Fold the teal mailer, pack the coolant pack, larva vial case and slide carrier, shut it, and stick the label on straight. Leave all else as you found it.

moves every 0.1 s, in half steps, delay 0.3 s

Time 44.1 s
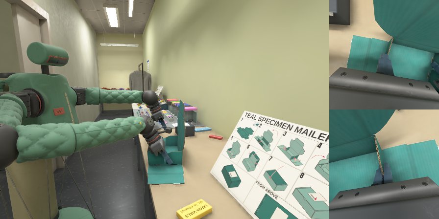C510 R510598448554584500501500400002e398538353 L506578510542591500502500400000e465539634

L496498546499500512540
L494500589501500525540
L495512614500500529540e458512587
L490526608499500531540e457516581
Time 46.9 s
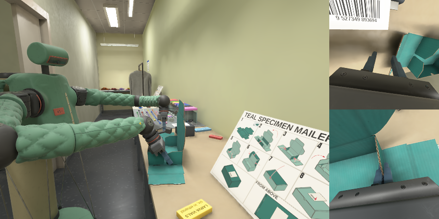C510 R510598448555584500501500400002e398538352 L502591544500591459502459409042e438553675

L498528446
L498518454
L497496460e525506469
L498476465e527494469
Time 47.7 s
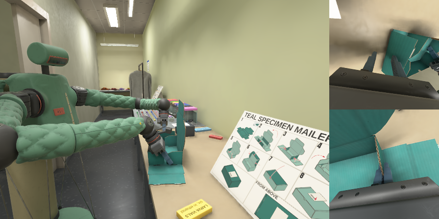C510 R510598448555584501502500400002e398538352 L502591529501587450502450413042e443557667

L499472449
L500480447
L498488444
L498496444e529506451
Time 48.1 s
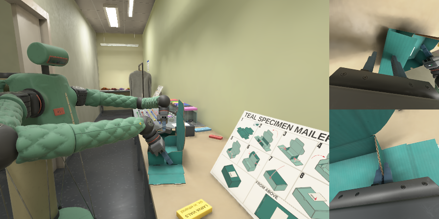C510 R510598448555584501502500400002e398538352 L502585520501587450502450413042e449556660

L498506446e527508453
L498512452502500500500e525510454
L498514465512500501500e530496447
L497512475523500499500
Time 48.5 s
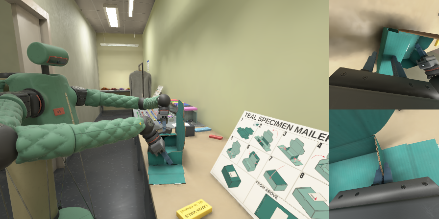C510 R510598448555584501502500400003e398538352 L502584509501587450502450413042e454556651

L499512487528500492500
L499514496530498486500
L498512500531498482500
L500512498531498480500
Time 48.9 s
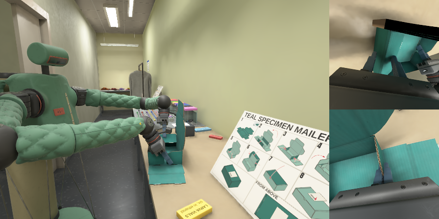C510 R510598448555584501502500400002e398538352 L502587503502592461501461408042e460553642

L504512499529496480500
L506512499529496480500
L508512502529494480500
L512510501527494479500e520474447
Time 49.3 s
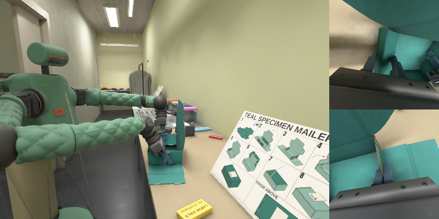C510 R510598448555584501502500400002e398538352 L503590502516597482499481402042e464546634

L521508507518496473500e511482470
L530506511508498465500e503488495
L533508516502498462500
L535504516500500461500
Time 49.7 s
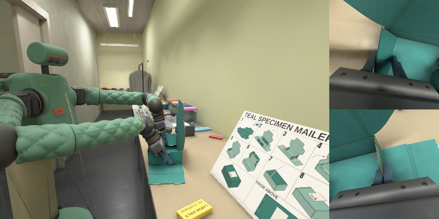C510 R510598448555584501501500400002e398537353 L506592502531595500501499400042e468541627

L535502516500500461500
L531504515500500463500
L522508511500500473500
L512514509
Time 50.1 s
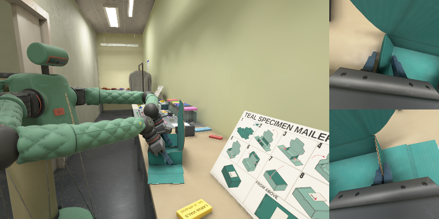C510 R510598448555584500500500400002e399538353 L513593505555584501501500400043e467540629

hold
hold
hold
hold
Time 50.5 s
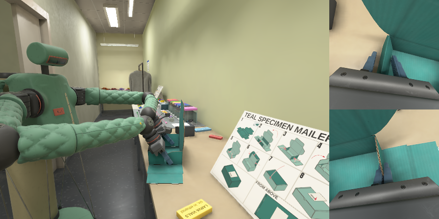C510 R510598448555584499500499400003e399538353 L515594505564577500501499400042e467541630

hold
L505512505500500498465
hold
hold
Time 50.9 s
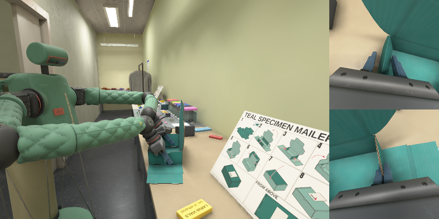C510 R510598448554584500500499400003e399538353 L515594505563577500501499400042e467541630

L504510511503496495500
hold
L504510509
hold
